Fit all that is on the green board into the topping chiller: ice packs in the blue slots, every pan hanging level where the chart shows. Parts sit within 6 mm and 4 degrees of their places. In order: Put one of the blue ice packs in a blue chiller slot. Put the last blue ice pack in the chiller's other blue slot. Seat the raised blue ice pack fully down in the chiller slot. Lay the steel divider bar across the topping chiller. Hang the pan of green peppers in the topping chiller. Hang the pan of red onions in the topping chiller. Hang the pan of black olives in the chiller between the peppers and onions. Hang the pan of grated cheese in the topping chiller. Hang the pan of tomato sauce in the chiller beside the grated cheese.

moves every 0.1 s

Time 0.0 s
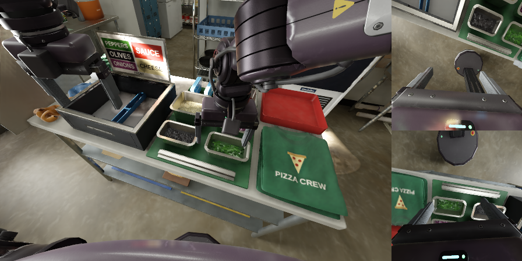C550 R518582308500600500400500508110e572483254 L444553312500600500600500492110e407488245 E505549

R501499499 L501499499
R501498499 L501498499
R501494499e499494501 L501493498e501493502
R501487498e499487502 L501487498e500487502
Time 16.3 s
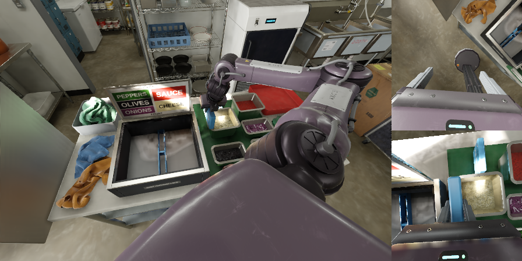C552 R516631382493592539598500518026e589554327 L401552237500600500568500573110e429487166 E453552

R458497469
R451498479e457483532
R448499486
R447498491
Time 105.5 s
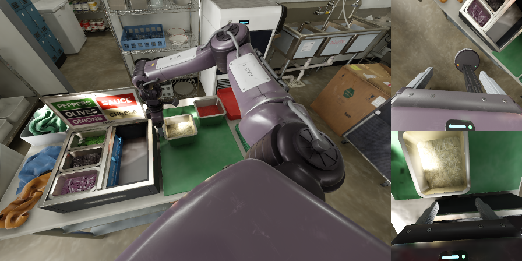C552 R459642364501600500520500402088e526542347 L401553237501600500568499573110e431488166 E453552

hold
hold
hold
hold
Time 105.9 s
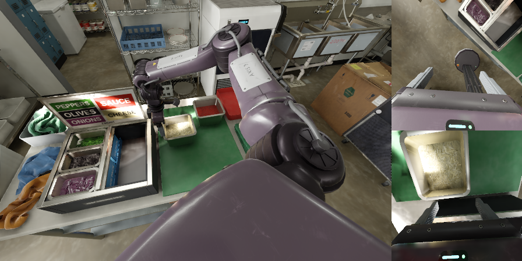C552 R459642364500600500520500402088e524542347 L401552237500600500568500573110e429488165 E453552

hold
R500500500
R511504506
R522509513500499500500
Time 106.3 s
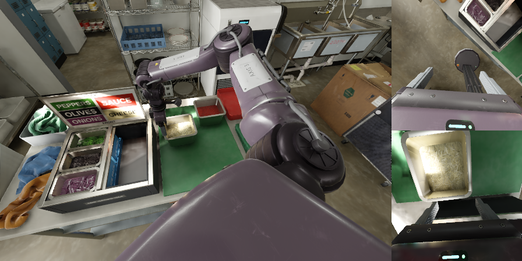C552 R463643367501600500521500402088e527542347 L401553237501600500568499573110e431487165 E453552

R531513520500498501500
R534515523500498501500
R529513520501498500500
R521510515
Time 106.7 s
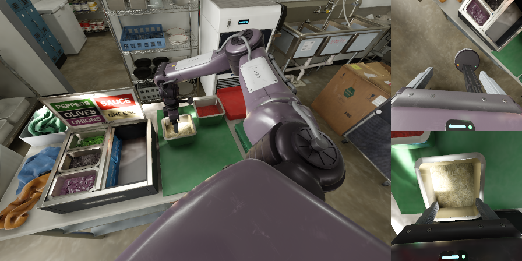C552 R475649376500600500524500403088e534545348 L401552237500600500568500573110e429488165 E453552

R511505507 L499500498
R503500500500500500500
hold
hold
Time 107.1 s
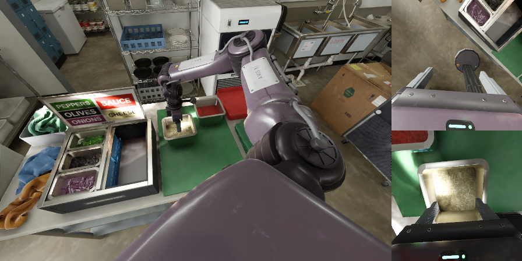C552 R477650377500600500524500403088e537546348 L401552237501600500568500573110e430487165 E453552

hold
hold
R501500499
R501500499
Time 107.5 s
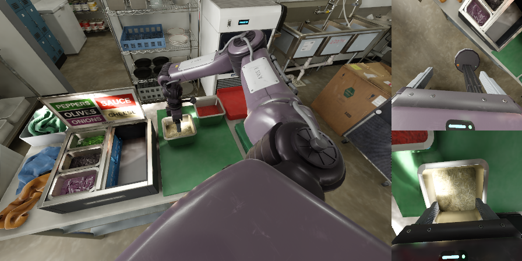C552 R477651377500600500524500403088e536546348 L401552237500600500568500573110e430487165 E453552

hold
hold
R503509501
R504520503500501500500
R503525501
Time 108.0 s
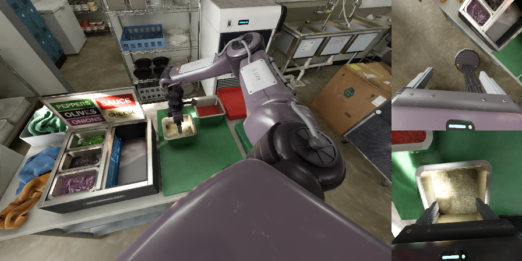C552 R478655378500600500523500403088e535548349 L401552237500600500568500573110e430487165 E453552

R501524500
R500519499
R500513498500500500522
R501507498
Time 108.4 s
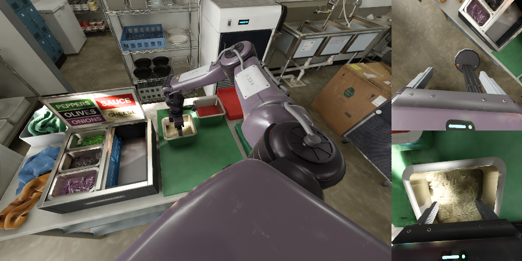C552 R478664378500600500523500403088e533553348 L401552237500600500568500573110e430487165 E453552

R501503499
hold
hold
R500499499
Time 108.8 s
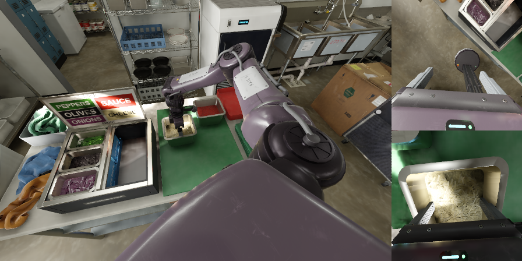C552 R478665378500600500523500403106e532554348 L401552237500600500568500573110e430487165 E453552

hold
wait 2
R499488497
R498476495
R493461491501500501500
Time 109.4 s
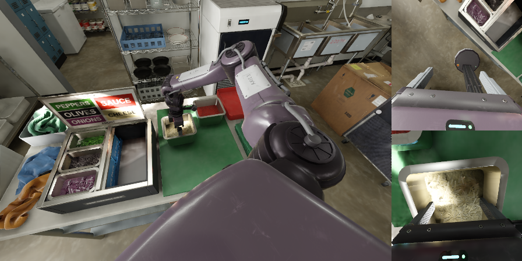C552 R478661377500600499523499403106e534551348 L401552237501600500568500573110e430487164 E453552

R492453485e505478499
R488450481
R486452478
R481457474
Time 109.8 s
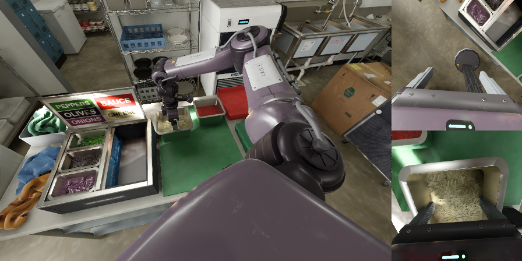C552 R474644371500600500523500403106e537543347 L401552236500600500568500573110e430487164 E453552

R478464470
R473475465500501500500e482489498
R470485461e473491497
R467491459
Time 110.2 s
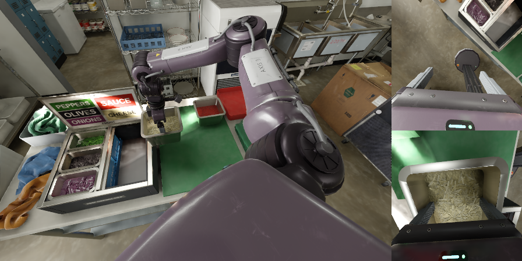C552 R461631356500600500522500402106e531538346 L401552237500600500568500573110e430487165 E453552

R467494459
R467495460e463491491
R466495462500501501500e461489488
R466495463e461496487
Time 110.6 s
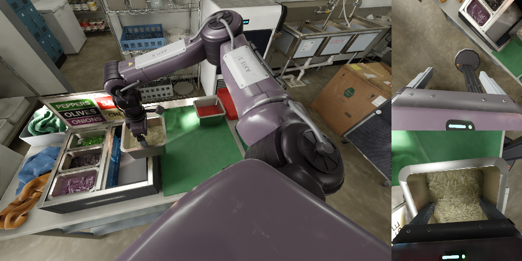C552 R446630339500600500521500402106e516535343 L401552236500600500568500573110e430487165 E453552

R467496462500500500500e462501486
R467498463e461502483
R468503465
R476518472
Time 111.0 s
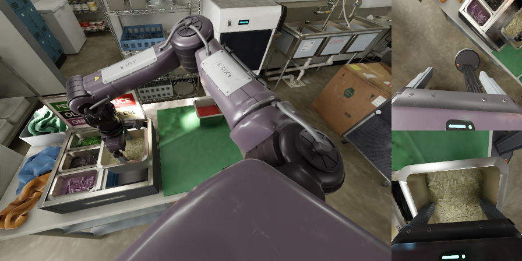C552 R431632323501600500521500402106e499537337 L401552236500600500568500573110e431487165 E453552

R486533482
R495540493
R500538500
R503530502
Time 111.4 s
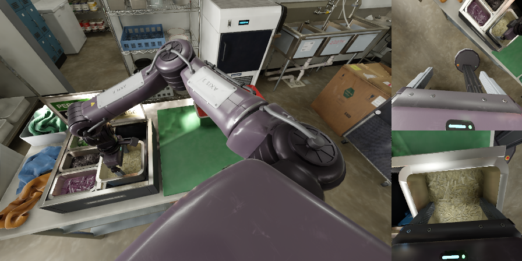C552 R427649318500600500521500402106e492547333 L402552237501600500568500573110e431487165 E453552

R503520501
R502508499
hold
hold
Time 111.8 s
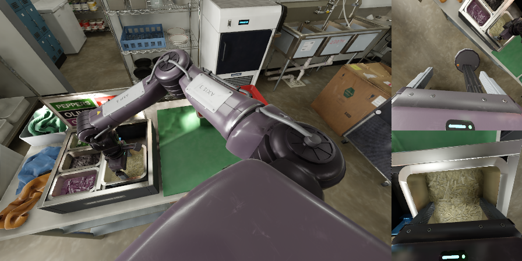C552 R427655318500600500521500402106e491551333 L402552236501600500568500573110e431487165 E453552

hold
R502497500500501500500
hold
R502500499
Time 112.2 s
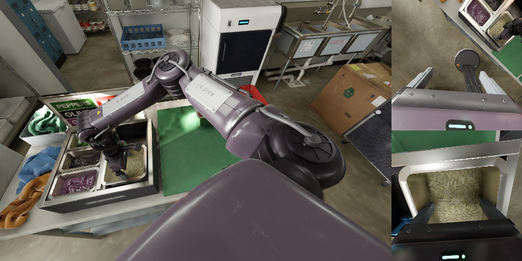C552 R427655318500600500520500402106e491551333 L401552236501600500568500573110e431488165 E453552

R503506497
R503509497499500500500
R502508499
R502506500
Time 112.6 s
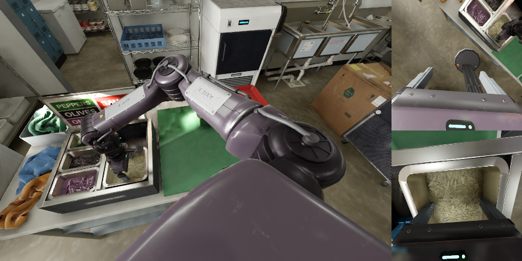C552 R427660318501600499520499402106e490554332 L402552236501600500568500573110e431487165 E453552

R502505499
R501502498
hold
hold
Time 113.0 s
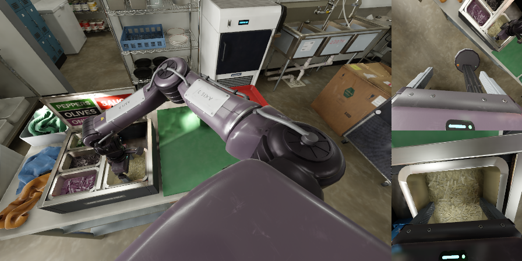C552 R427662317500600499520499402106e490555332 L401552237500600500568500573110e430488165 E453552

R502500499
hold
R502499499500500500490
R502498499500500500490
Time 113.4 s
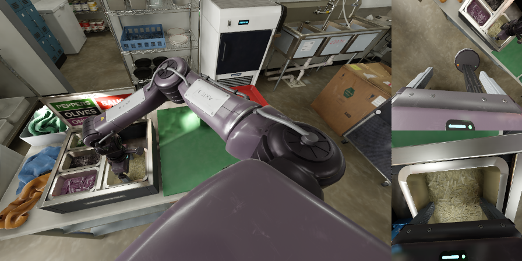C552 R427661317500600499520499402106e490555332 L401552237501600500568500573110e430488165 E453552

R502497499500500500490
R502498500500500500490
R502499500500500500494
R501498500
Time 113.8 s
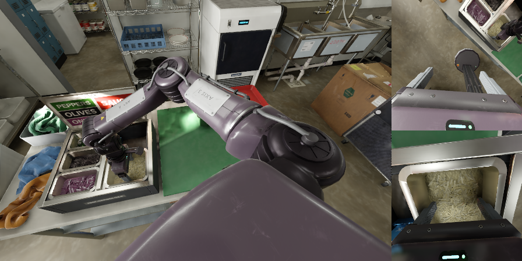C552 R427661317501600499520499402096e490555332 L401552237501600500568500573110e430488165 E453552

R501497500
R501495500
R502490500
R502483500
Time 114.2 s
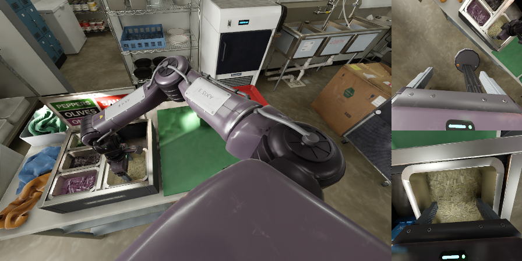C552 R427659317501600499520499402090e491554333 L401552237501600500568500573110e430487165 E453552

R507476505
R515468513
R524471523500500500497
R531484531e532486518
